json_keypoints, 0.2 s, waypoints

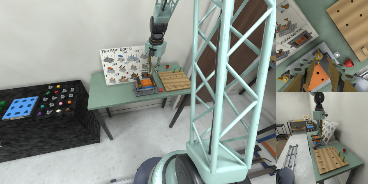R 716 -54 155, 1 0 -100, -68 -73 -1, 35. Camera 55 194 726, 63 -13 -76, -20 -98 0
{"arm": {"points": [714.6, -54.5, 275.5, 734.2, -34.3, 155.6, 696.8, -74.6, 155.3]}}

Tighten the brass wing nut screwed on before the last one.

{"arm": {"points": [700.4, -54.7, 277.5, 715.6, -31.6, 157.5, 684.9, -77.2, 157.4]}}
